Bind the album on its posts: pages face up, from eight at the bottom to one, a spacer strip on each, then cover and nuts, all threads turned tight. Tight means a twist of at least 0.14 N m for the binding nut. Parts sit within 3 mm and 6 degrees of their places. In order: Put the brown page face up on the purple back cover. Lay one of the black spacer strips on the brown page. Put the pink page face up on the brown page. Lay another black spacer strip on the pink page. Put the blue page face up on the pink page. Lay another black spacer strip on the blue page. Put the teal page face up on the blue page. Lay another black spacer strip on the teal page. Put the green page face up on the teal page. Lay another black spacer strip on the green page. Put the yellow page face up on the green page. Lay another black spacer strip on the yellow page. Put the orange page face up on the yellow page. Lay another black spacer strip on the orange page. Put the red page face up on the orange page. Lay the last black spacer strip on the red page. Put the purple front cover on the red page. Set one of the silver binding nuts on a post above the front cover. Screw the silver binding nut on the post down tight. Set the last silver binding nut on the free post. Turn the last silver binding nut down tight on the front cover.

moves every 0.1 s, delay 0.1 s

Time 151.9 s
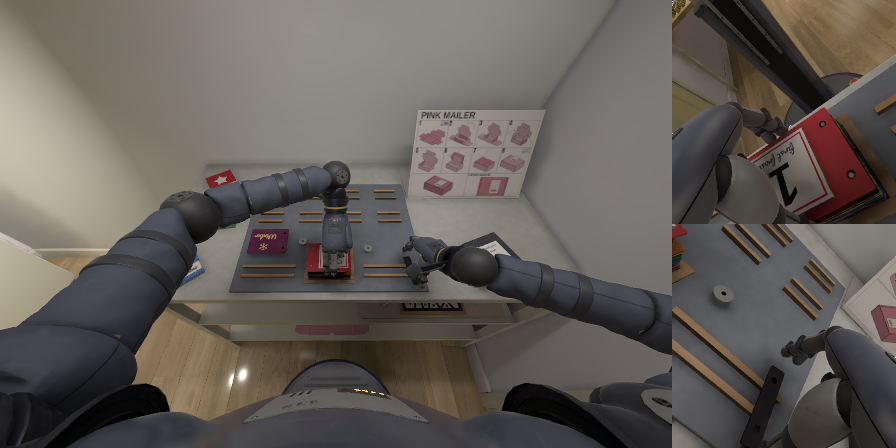C552 R557645322500600501484499599096t515491624i524602626m506602625r490540566l479539560e632584260 L499641327500600499499501600086t515504624i524403626m506403625r490457556l478458551e437582313 E500552

hold
hold
R500502500 L500503500
R500504500 L500506500t501492501
R500509500 L500507500t501493501i500504500r500500501
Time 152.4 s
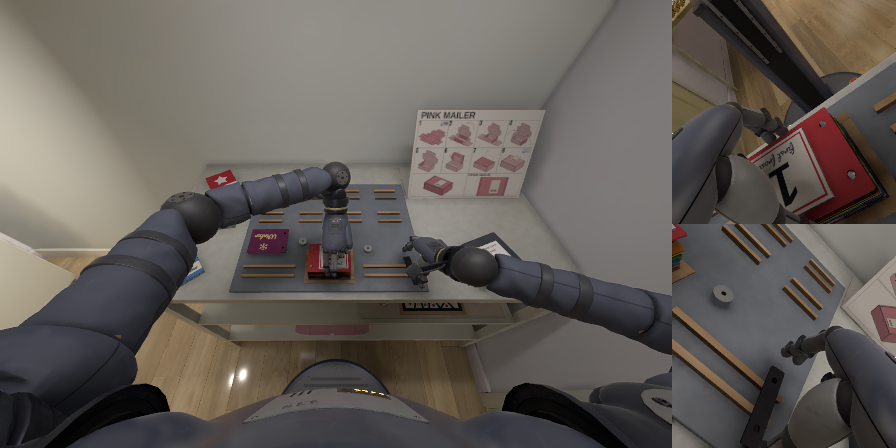C552 R557645322500600501484499599096t515491624i524602626m506602625r490540566l479539560e632584260 L499642328500600499499501600086t515504624i524403626m506403625r490457556l478458551e438582313 E500552

R500513500 L500505500t500495501i500503501m500503501
R500513500 Lt500498500i500501500m500501500r501500500
R500511500 L500501499t499500500i500499500m500499500r500500499
R500507499 Lt500502500i500498500m500498500
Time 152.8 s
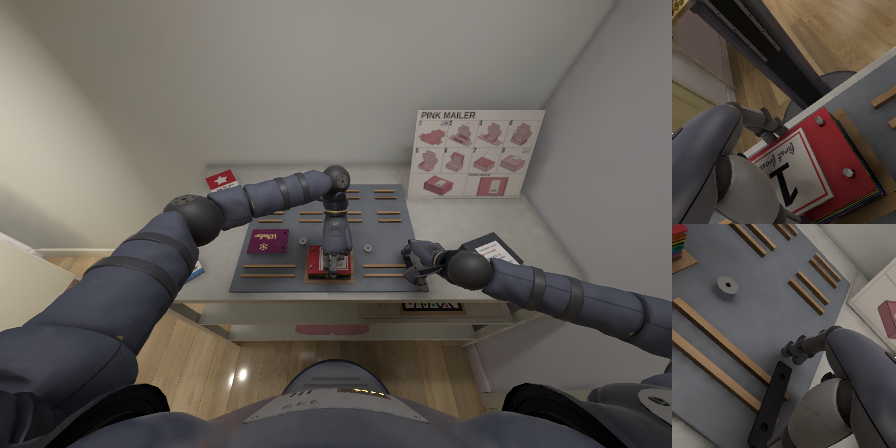C552 R557650322500600501484499599096t515491624i524602626m506602625r490540566l479539560e632586260 L499644327500600499499501600087t516505624i524403626m506403625r490458557l478458551e438583312 E500552

Lt500503500i500496500m500496500
hold
Rt500506500i500497500m500495500 Lm500497500r500501502l500501502
Rt500507500i500496500 Lr500502506l500501503
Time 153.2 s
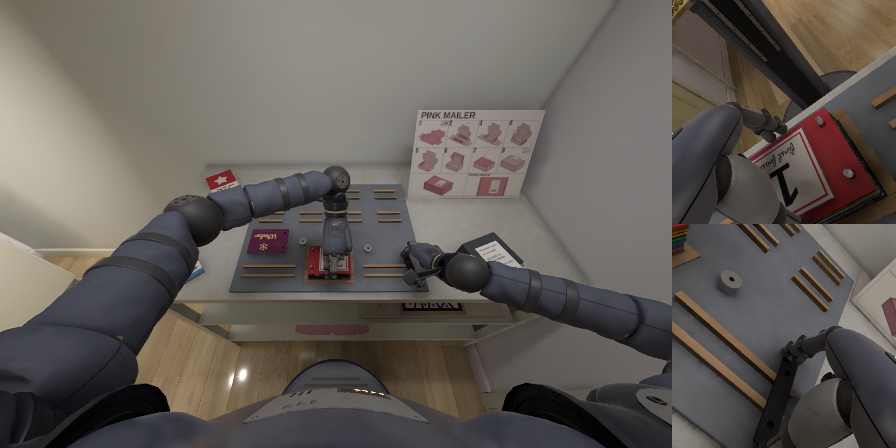C552 R557652322500600501484499599096t515491624i524602626m506602625r490540566l479539560e631586259 L499645327500600499499501600094t516508624i524399625m506399625r490458556l478458551e438584312 E500552

Ri500496499m500495500 Ll501503504
Rt499500500i500498500m500499500 Lt499500500l501501505
Rt500506501i500499500m500497500l500500499 Lr500500502
Rt500508501i500499501r500500497l501500497 Lr500500502l500499503
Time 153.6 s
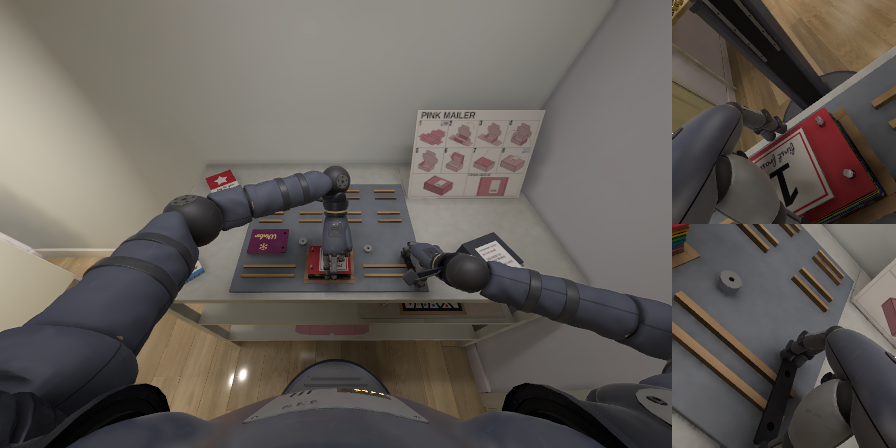C552 R557652322500600501484499599088t515495624i524598625m506599625r490540566l479539560e631586259 L499645327500600499499501600095t515508624i524398625m506398625r490460562l478461556e438584312 E500552

Rt501509502i500498501m500496501 Lr500500502l500500502
Rt500508501i500496501m500495500r500500497 Lr500500502
Rt500507501r500500497l500500497 Lr500500502
Lr500500502l501500501
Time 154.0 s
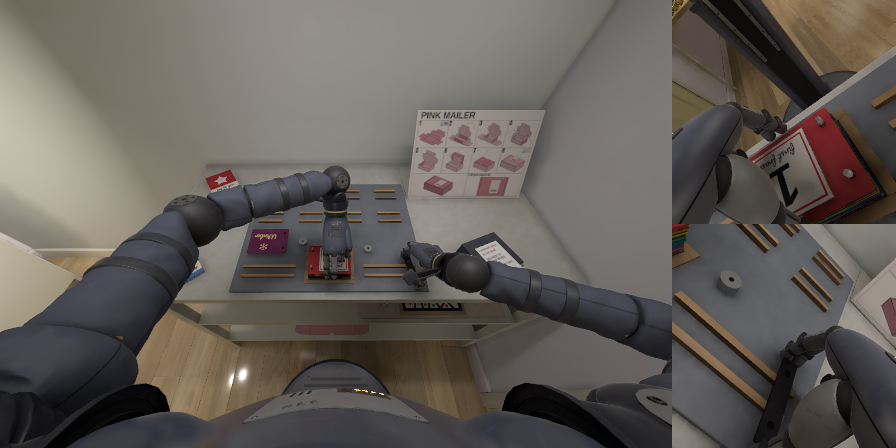C552 R557652322500600501484499599087t515497625i524599626m506599625r490540563l479539557e631586259 L499645327500600499499501600095t515508624i524398625m506398625r490460564l478461559e438584312 E500552

hold
R500499500r499501498l500501499 L500499500
R499495500 L499495500
R497489501 L498489501500498500500
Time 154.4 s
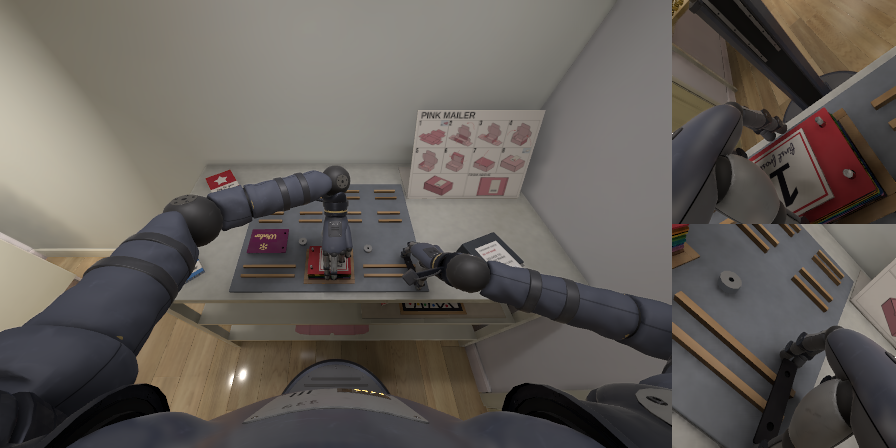C552 R557651322500600501484499599086t515497624i524598626m506598625r490541560l479540554e631586259 L499644327500600499499501600095t515508624i524398625m506398625r490460566l479461560e438584312 E500552

R488479501 L492482505500489500500
R476470501500501500500 L484478509500480500500e472490499
R462468503499502500500 L475484514500469500500e459493494
R452473504499503500500 L469493518500461500500e452497488
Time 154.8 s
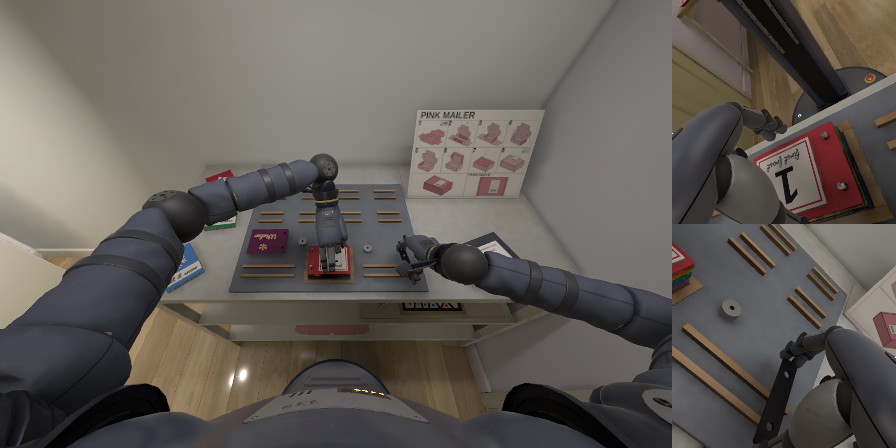C552 R550642323500600501485499599086t515497624i524598626m506598625r490541559l478540554e629587263 L494637330500600499478501598095t515508624i524398625m506398625r490460566l479461560e431581312 E500552

R447484504500503499500e457527545 L465499520500456500500
R446493504500504499500e450527543 L465500520500454499500
R446498503500504500500e446526538 L465500519500453499500
R446500503500504500500e444523533 L465500520500454500500
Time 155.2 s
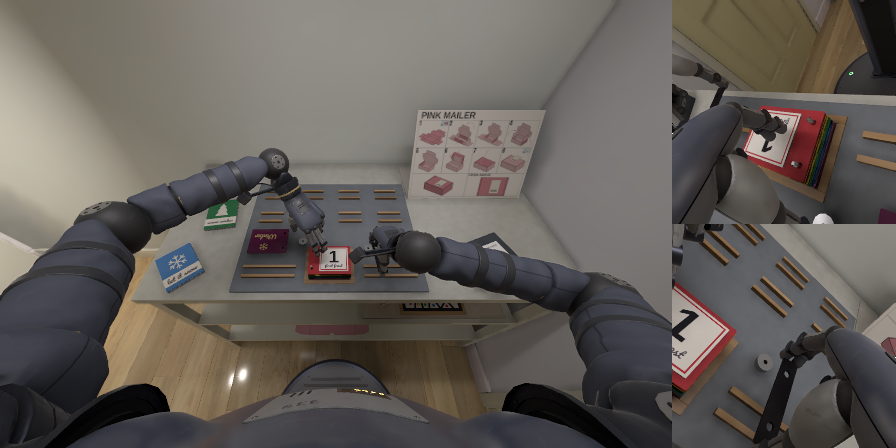C552 R528635324500600501490499600086t515497624i524598626m506598625r490541559l478540554e612598281 L480636338501600499423501563095t515508624i524398625m506398625r490460566l479461560e410580305 E500552

R445500503500503500500e442518528 L465500520500454500500
R445500503500503500500e441513524 L465500520500453500500
R446500504501504500500e442509519 L464500520500453500500
R449500503501503500500e444506515 L465500520500454500500
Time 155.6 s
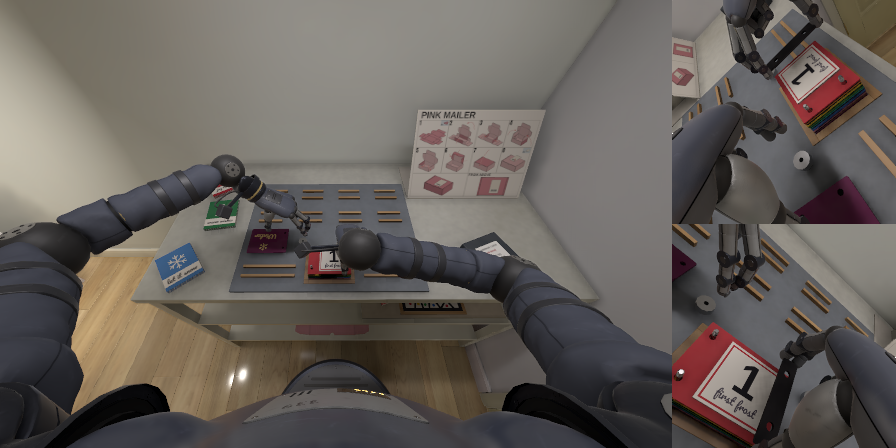C552 R505635326500600501496499600086t515497624i524598626m506598625r490541559l478540554e588606294 L465636347501600500400501499095t515508624i524398625m506398625r490460566l479461560e392578292 E500552

R458499503500503500500e455503510 L466500519500455500500
R469500502 L469499518500458500500
R483500501 L477499514501467500500
R494500500 L486500509501478500500
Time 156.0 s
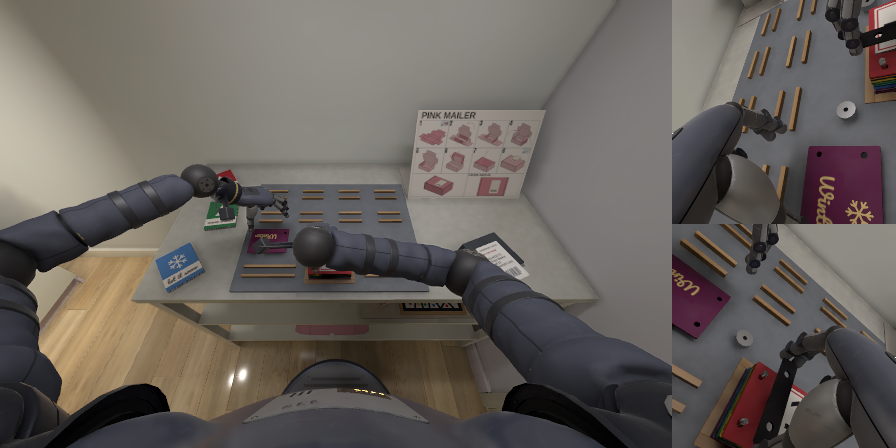C552 R488636327501600501499499600086t515497624i524598626m506598625r490541559l478540554e568608298 L451636356501600500420501440095t515508624i524398625m506398625r490460566l479461560e382574282 E500552

L494500504500489500500
hold
L500500500
hold
hold
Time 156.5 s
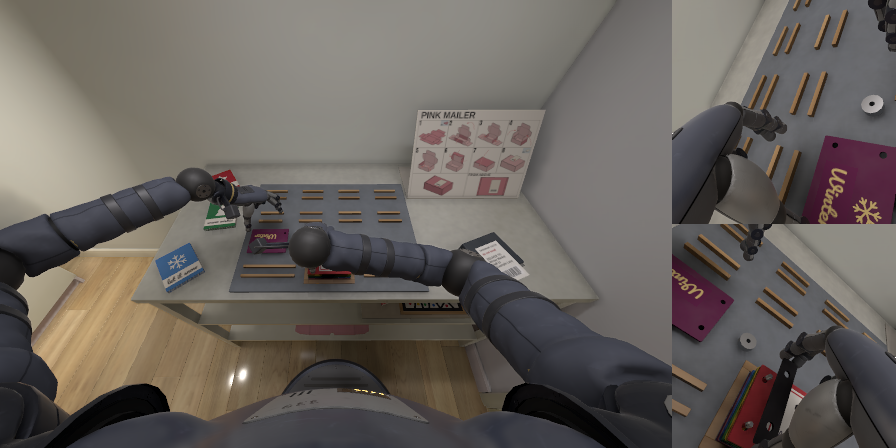C552 R488635327500600501499499600086t515497624i524598626m506598625r490541559l478540554e566608299 L448636357501600501430501429095t515508624i524398625m506398625r490460566l479461560e380574280 E500552

hold
R498501500500501500500
R496502500
R495505500500501500500
R496509501
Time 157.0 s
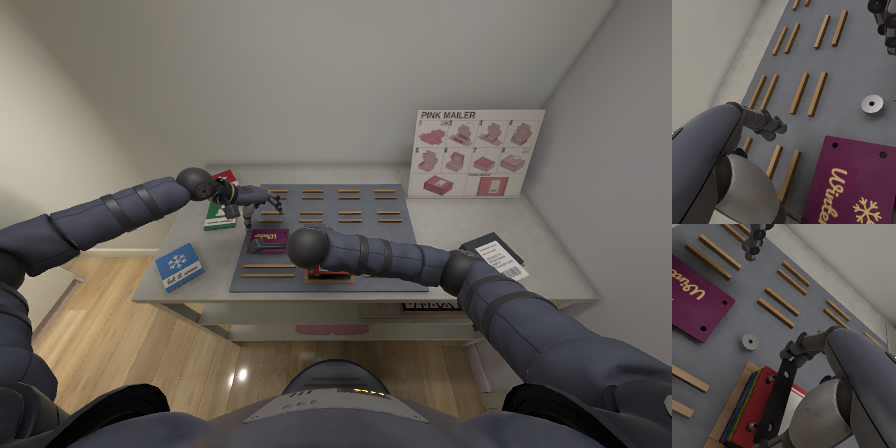C552 R486636327500600501500499600086t515497624i524598626m506598625r490541559l478540554e565608299 L448636357501600501430501429095t515508624i524398625m506398625r490460566l479461560e380574280 E500552

R498512500
R499512500
R500509500
R500506500 L500500500
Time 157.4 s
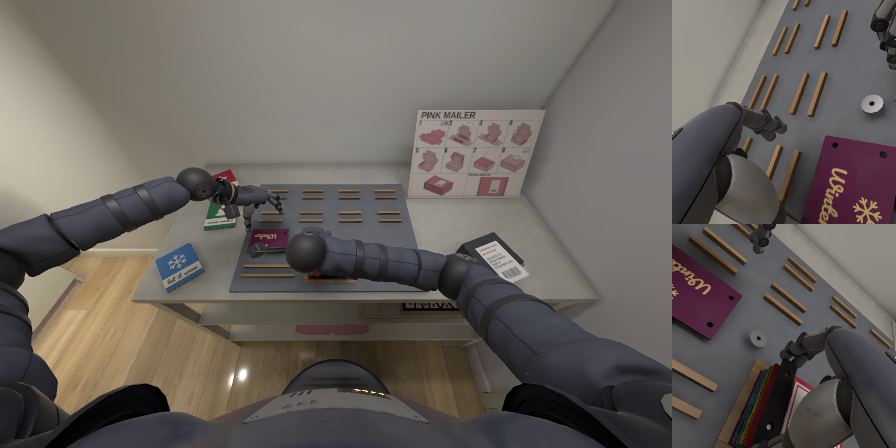C552 R485641327500600501501499600086t515497624i524598626m506598625r490541559l478540554e564610297 L448636357501600501430501429095t515508624i524398625m506398625r490460566l479461560e380574280 E500552

hold
hold
hold
R501503500
R501505500
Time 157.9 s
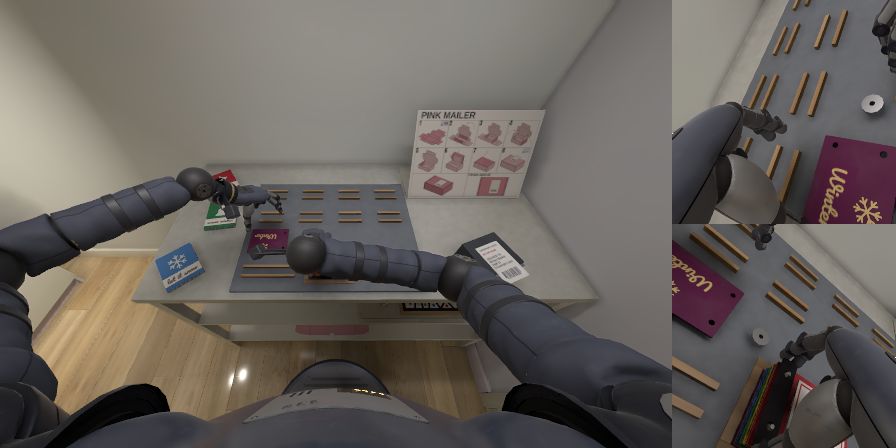C552 R485642327500600501501499600086t515497624i524598626m506598625r490541559l478540554e565610297 L448636357501600501430501429095t515508624i524398625m506398625r490460566l479461560e380574280 E500552

R500504500
R500502500t501506501i499498501m500497501
Rt500502500i500499500m500499500
Rt500499500i500501500m500501500
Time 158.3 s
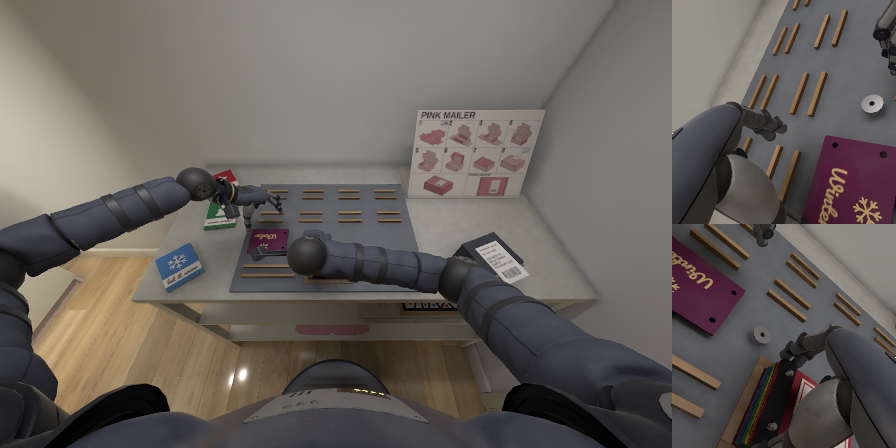C552 R486644327500600501501499600087t515497624i524598626m506598625r490541559l478540554e565611296 L448636357501600501430501429095t515508624i524398625m506398625r490460566l479461560e380574280 E500552

Rt500498500i500502500m500502500
Rt500497500i500503500m500503500
Rt500497500i500503500m500503500
Rt500497500i500501500r500500502l500500502
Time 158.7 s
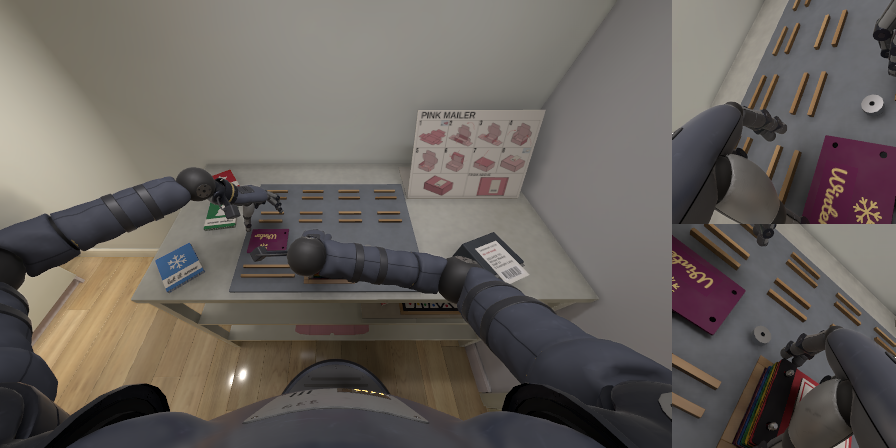C552 R486644327500600501501499600092t516494624i524601626m506600625r490541559l478540554e565611296 L448636357501600501430501429095t515508624i524398625m506398625r490460566l479461560e380574280 E500552

Rr500499504l500499504
Rr500499505
hold
Rr500500502l501500502
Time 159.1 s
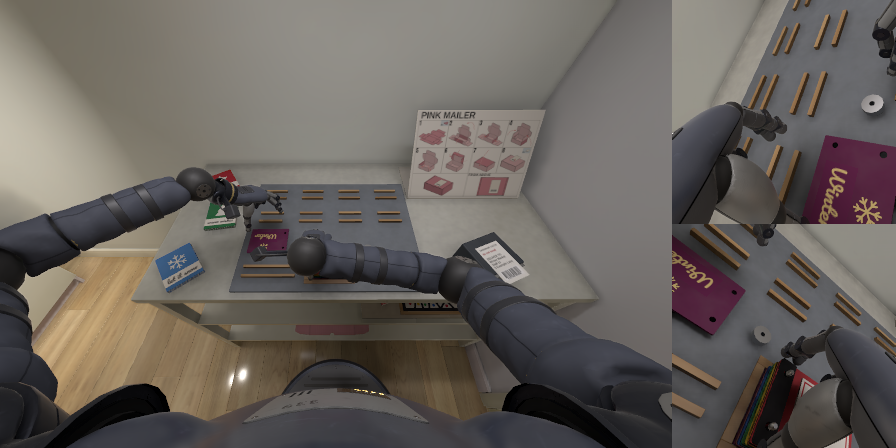C552 R486644327500600501501499600096t515491624i524602626m506602625r490540563l478539557e565611296 L448636357501600501430501429095t515508624i524398625m506398625r490460566l479461560e380574280 E500552

Rr500500502
hold
R500499500
R500495500
R502489502
R508483509500497500500
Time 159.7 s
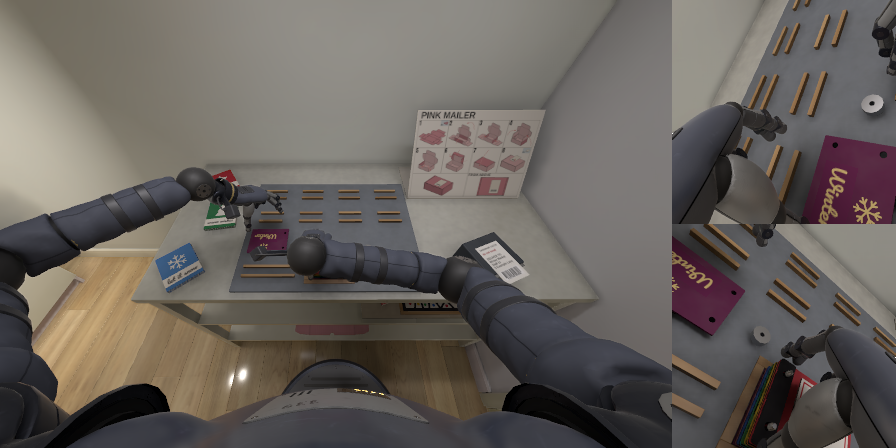C552 R486643327500600501501499600096t515491624i524602626m506602625r490540566l479539559e565611296 L448636357501600501430501429095t515508624i524398625m506398625r490460566l479461560e380574280 E500552

R516480517500493500500e521485510 L500500500500499500500
R526485528500489500500e534482509 L501502499500496500500
R533493536500487500500e543482504 L501504496500492500500
R536498538500486501500 L502509491499481501500e498514491
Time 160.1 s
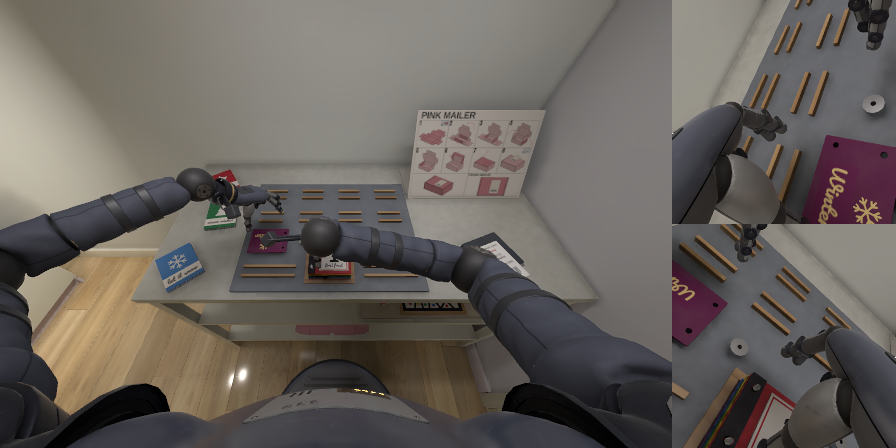C552 R492636335500600501491499600096t515491624i524602626m506602625r490540566l479539559e573605300 L448636357501600501431501427095t515508624i524398625m506398625r490460566l479461560e380574280 E500552

R535499537500486501500 L503512487499471501500e500523489
R535500537500485500500 L503514485500463500500e504528490
R536500539501485500500 L503513485501459500500
R537500541501485501500 L502512488501465500500
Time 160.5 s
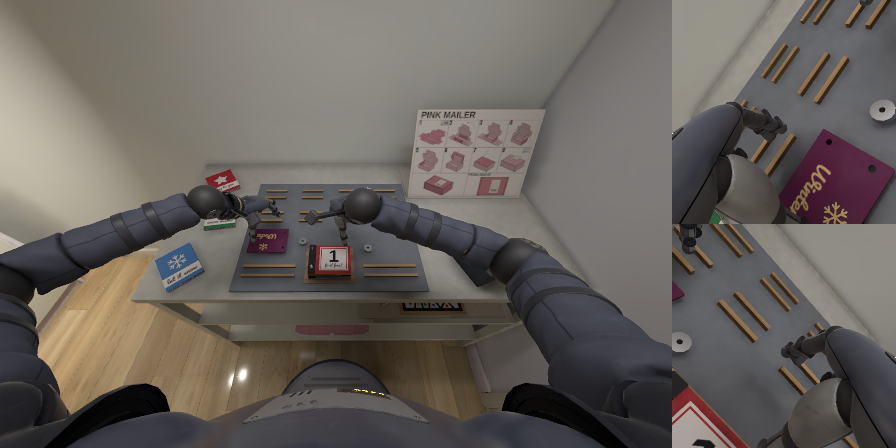C552 R507635351500600501470500595096t515491624i524602626m506602625r490540566l479539559e590598299 L449641352500600500464500407095t515508624i524398625m506398625r490460566l479461560e380582276 E500552

R537500541500485501500 L502509492501476500500
R537499541500485500500 L501506496501487500500
R537499540501484500500 L500503498500495500500
R536499539501484500500
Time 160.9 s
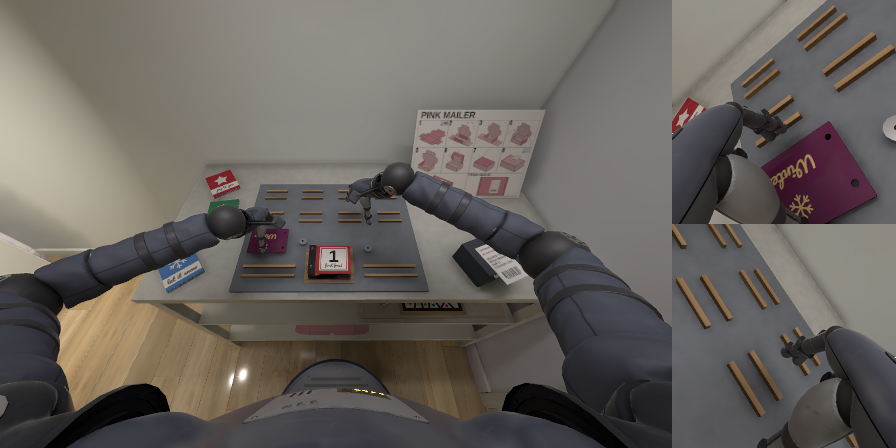C552 R523636368500600500449500586096t515491624i524602626m506602625r490540566l479539559e599591298 L449645348500600502501502400095t515508624i524398625m506398625r490460566l479461560e383589276 E500552

R535500538501485500500
R528500531501488500500
R520500522500491500500
R511500511500495500500
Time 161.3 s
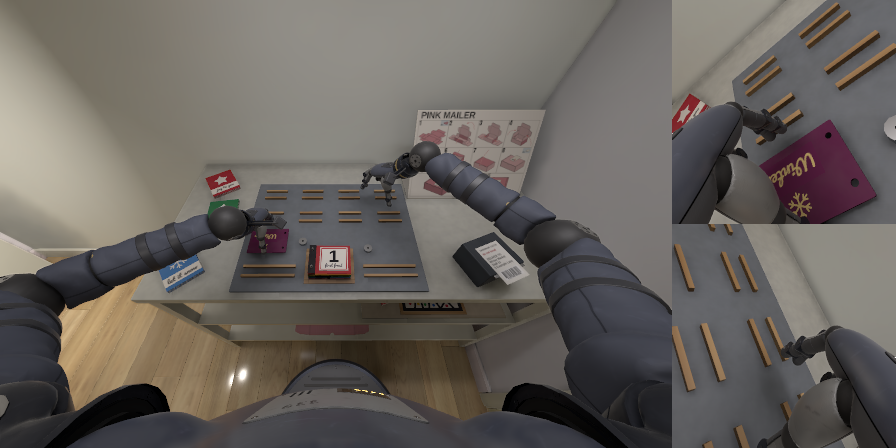C552 R537635384499600501432499574096t515491624i524602626m506602625r490540566l479539559e598586301 L449645348500600501502501400095t515508624i524398625m506398625r490460566l479461560e383589276 E500552

R504500504
hold
R500500500
hold
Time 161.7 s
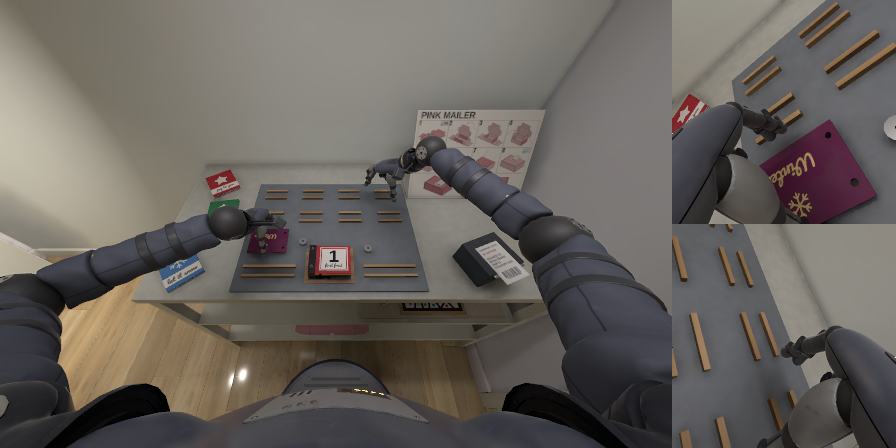C552 R540635387499600501429499571096t515491624i524602626m506602625r490540566l479539559e597586302 L449645348500600501502501400095t515508624i524398625m506398625r490460566l479461560e383589276 E500552

hold
L500502500
L500504501
L500509500
L500513500
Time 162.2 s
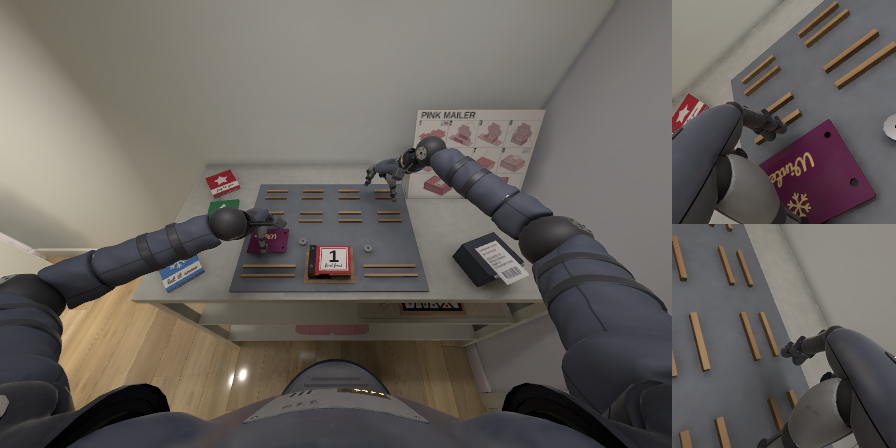C552 R540636387499600501429499571096t515491624i524602626m506602625r490540566l479539559e597586302 L449646348500600501502501400095t515508624i524398625m506398625r490460566l479461560e383590276 E500552

L500513500
L500511500
hold
L500502500
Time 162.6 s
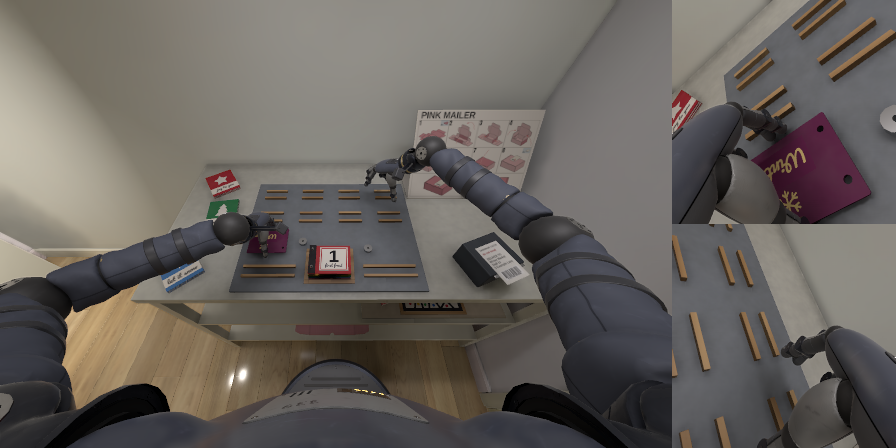C552 R540636387499600501429499571096t515491624i524602626m506602625r490540566l479539559e597586302 L449651348500600501502501400095t515508624i524398625m506398625r490460566l479461560e384592275 E500552

hold
Lt500494500i500505500m500505500
hold
Lt500495500i500504500m500505500
Lt500498500i500501500m500501500
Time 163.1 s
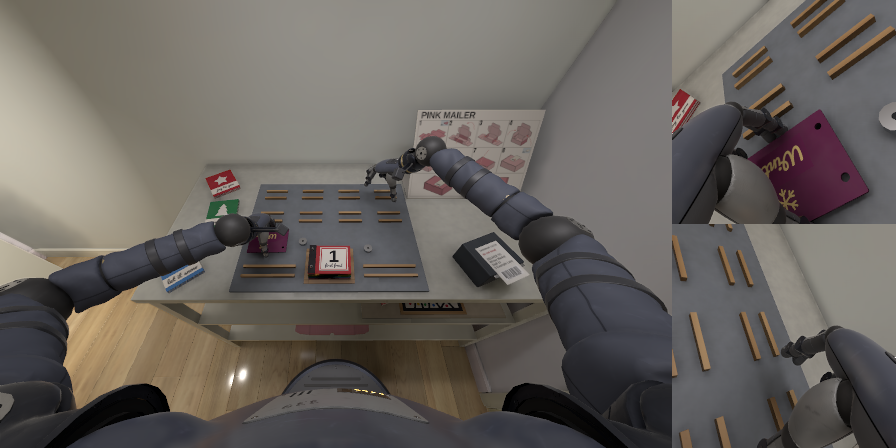C552 R540636387499600501429499571096t515491624i524602626m506602625r490540566l479539559e597586302 L449652348500600501502501400088t515505624i524402625m506401625r490460566l479461560e384592275 E500552

Lt500493501i500502500m500502500r500500499l500500499
Lt500489502i500504501m500504500r500500497l500500497
Li500505501
Lt500489501i500507501m500506500r500500497l501500497
Lr500500497l501499498
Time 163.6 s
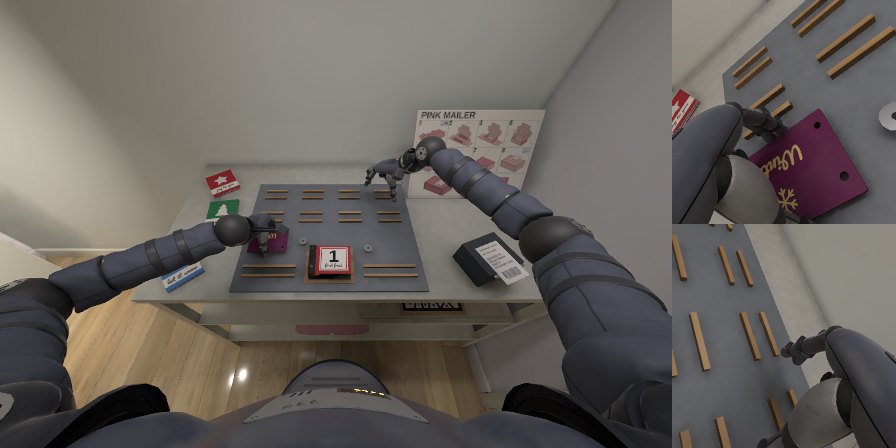C552 R540636387499600501429499571096t515491624i524602626m506602625r490540566l479539559e597586302 L449652348500600501502501400086t515503624i524402625m506402625r490460564l479461557e384592275 E500552

Ll501499498
Lt501489501i499506501r500500497l500500498
L500497500
L501493499500501501500r500499497l500500498
